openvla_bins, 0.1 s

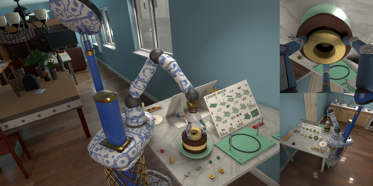R 335 238 1133, 17 89 42, 73 -40 56, 87, tips 0 -57 147, 44 24 147, -42 24 146. Base. Camera 876, -16 -90 -41

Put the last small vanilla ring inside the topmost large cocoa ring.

128 129 128 128 128 128 131 128 128 128 128 128 128 128 128 128 128 128 128
